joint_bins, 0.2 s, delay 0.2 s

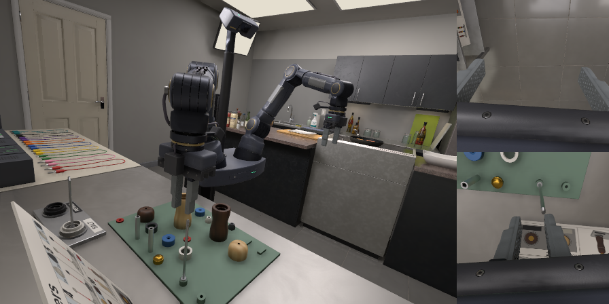R joints 27 41 -21 46 -2 82 35, 490 -590 1062, -1 -1 -100, 97 23 -1, 26. L joints -14 24 1 84 -20 78 20, 483 167 1139, 0 0 -100, 0 100 0, 110. Torso joints 573. Base. Camera 837 -842 1291, -67 70 -25, 70 70 11

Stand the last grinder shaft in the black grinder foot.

128 128 128 128 128 128 128 60 128 128 128 128 128 128 128 255 128 128 128 128
